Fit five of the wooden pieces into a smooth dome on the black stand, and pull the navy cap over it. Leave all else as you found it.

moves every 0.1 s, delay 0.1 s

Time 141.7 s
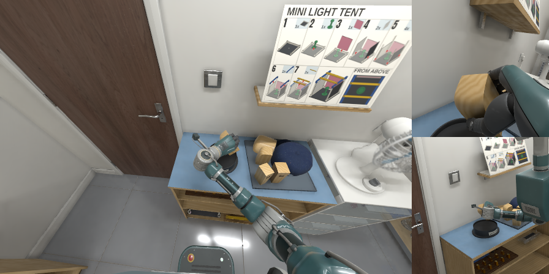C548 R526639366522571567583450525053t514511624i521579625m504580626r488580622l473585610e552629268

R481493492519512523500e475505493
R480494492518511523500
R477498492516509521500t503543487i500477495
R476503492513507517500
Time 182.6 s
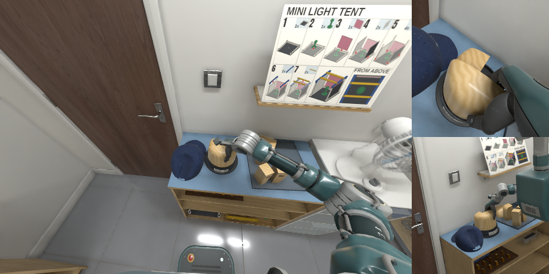C548 R523644347484598488498512599052t516517625i520587629m504581626r488583622l473585609e597597276

R499505499
R499505498
R498503497
R499502497
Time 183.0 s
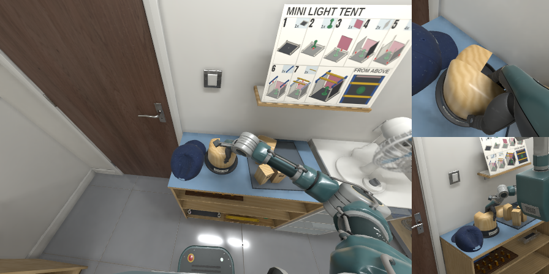C548 R523647347484598488498511599052t516517625i520587629m504581626r488583622l473585609e596598275

hold
hold
Rt499514497i500501500m500499500r500508500l502500501
Rt497487499i500508499m500513499l502502500
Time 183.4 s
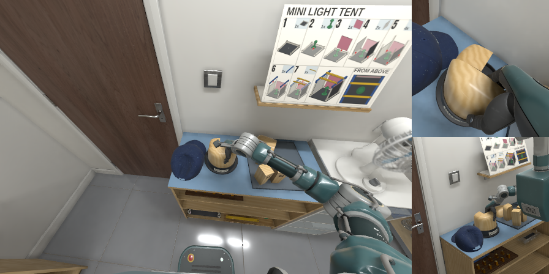C548 R523647347484598489498511599052t516517625i520587629m504581626r488584622l473585609e596598275

Rt496485499l501504499
Rt496483499i501508498m500512498l499507498
R498501499t499494500i501508498m500501500l499505499
Rt502504500i502508498m500495500
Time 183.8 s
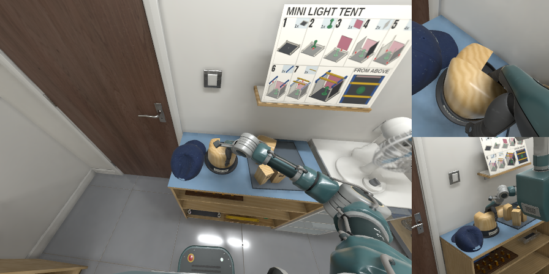C548 R523647346484598488498512599078t513502624i521594628m504595625r488591622l473591608e596599275

Rt502508501i501508498m500493501l499503499
R499499499t502507501i500504499
Rt501505500i499503499
Ri500503499
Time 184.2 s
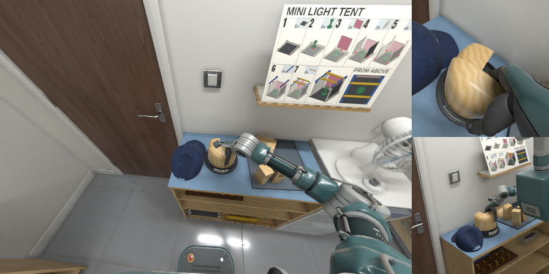C548 R523648346484598488498511599071t515509625i522601626m504588626r488591622l472594607e596599275

Rt500502500i500504499
Ri500505498
R499498499t500489500i500491500m500505499r500502500
R499491499t500487500i500491501m500507500r500504500l500502499
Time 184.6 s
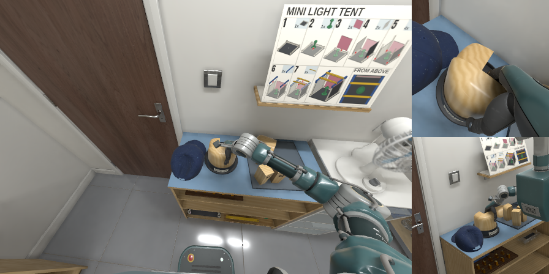C548 R523648346484598488498511599070t515511624i521604625m504588626r488591622l472594607e596599275

R499482499500500499500
R499477499
R499477499
R500477498e504489505
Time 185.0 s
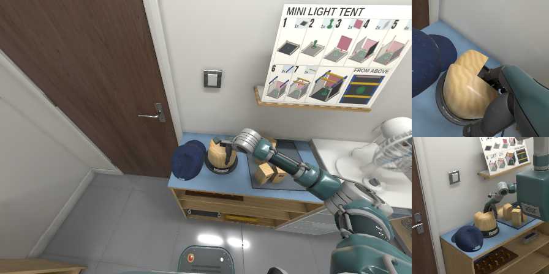C548 R523639346484598488498511599081t515499624i521595626m504595626r487595622l473594607e597596277

R501477498e505488504
R505476497
R512476494501499499500
R524481489503496495500
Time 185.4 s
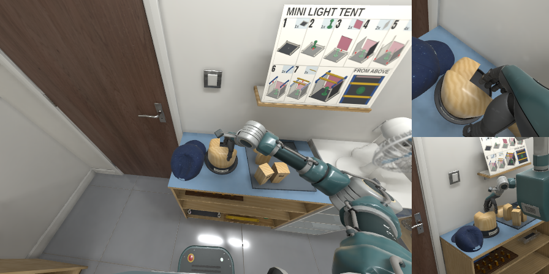C548 R525631346484598489498511599081t515499624i521595626m504595626r488595622l473594607e599593278

R535489484505492490500
R542499480508488484500
R545507477510485480500
R545512476509484477500
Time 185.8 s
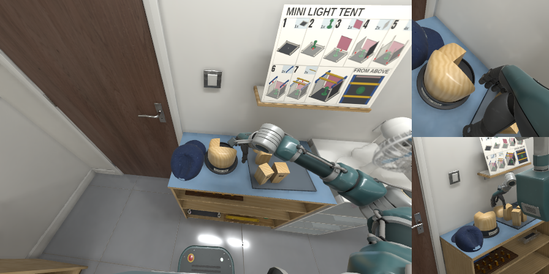C548 R541628340502600497486503599081t515499624i521595626m504595626r488595622l473594607e608586269

R544515478508484476500
R540515480506486479500
R537515482504488482500
R532514486503492487500
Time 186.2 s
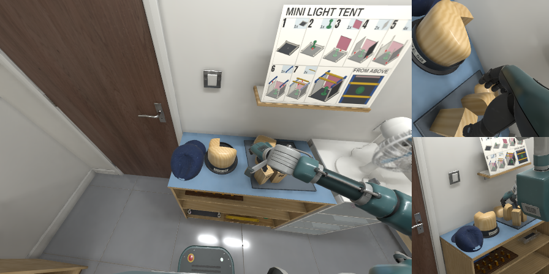C548 R560633332532594511465501594081t515499624i521595626m504595626r488595622l473594607e617578255

R526513489502495491500
R515509493
R504503497500499498500
hold
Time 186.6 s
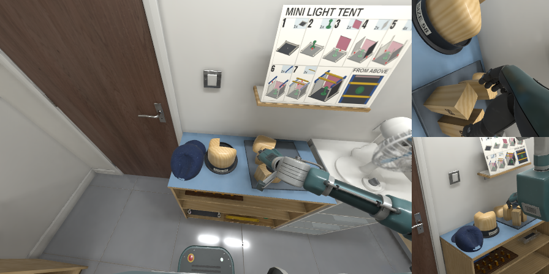C548 R570638328541590516459503591081t515499624i521595626m504595626r488595622l473594607e620573247

R498499500
R499501499t500503500i500498500m500498500r500498500l500496501
R499509499t500505500i500496500m500496500r500495500l500494502
R498518500500500501500m500496500l499494501
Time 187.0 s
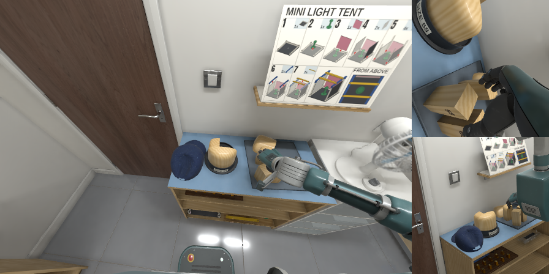C548 R570639329542589516459503591079t515500624i521594626m504594626r488594622l473590609e621573247

R497522500t500505500i500496500m500495500r500495500l499498500
R498520500t500505500i500496500m500495500r500495500l499501499
R498512499i500496500m500495500r500495500l499502498
Rt500504500i500496500m500495500r500495500l499503498
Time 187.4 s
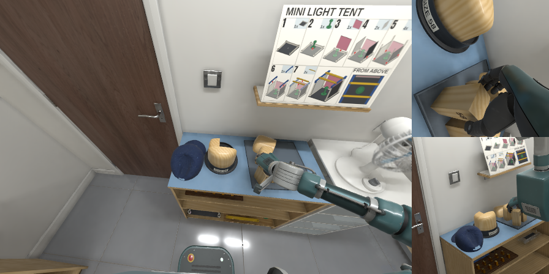C548 R570647329541590516459503591067t515506624i521589626m504588626r488587622l473583611e619577247

Rt500504500i500496500m500495500r500495500
Rt500504500i500496500m500495500r500495500l500497499
Rt500504500i500496500m500495500r500495500l500495500
Rt500504500i500496500m500494500r500495500l500494500
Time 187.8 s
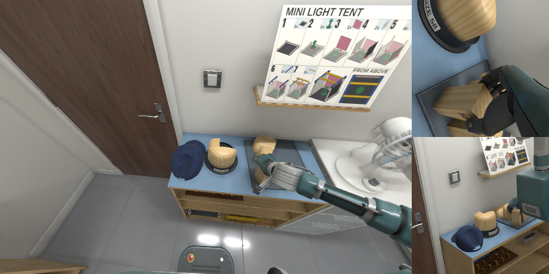C548 R569647329541590516459503591057t515511624i521584626m504582626r488581622l473583609e619578248

Rt500504500i500495500m500494500r500495500l500494500
Rt500499500i500495500m500499500r500495500l500494500
Ri500495500r500500499l500494500
Rt500508500m500497499r500499500l500499500
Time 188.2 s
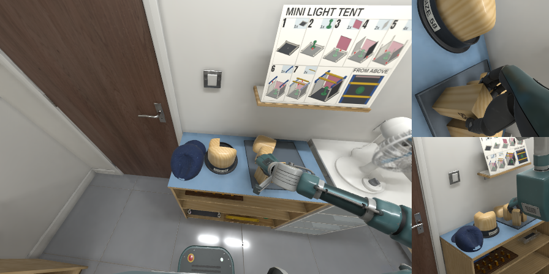C548 R569647329541590516459503591054t515510625i521579626m504578626r488576622l472575609e619578248

Rt501526496i500490498m500492498r500498500
R499499499t503541489i499482496m500488497r500495500
R499496499t504544486i499479495m500487496r500494499e502494500
R499492499t503543486i499476494m500485496r500493499l500499500
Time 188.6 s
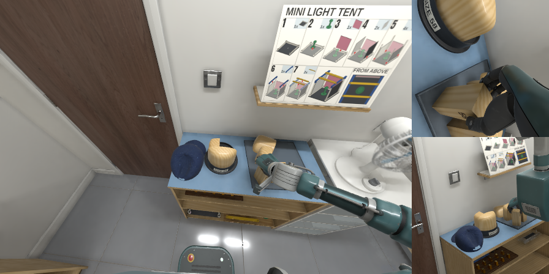C548 R569647329541590516459503591049t516514624i521579625m504578625r487577622l472575609e619577248

R499486499m500484496l500498500
R499484499i500475494
R499488499t501542486r501493499
hold
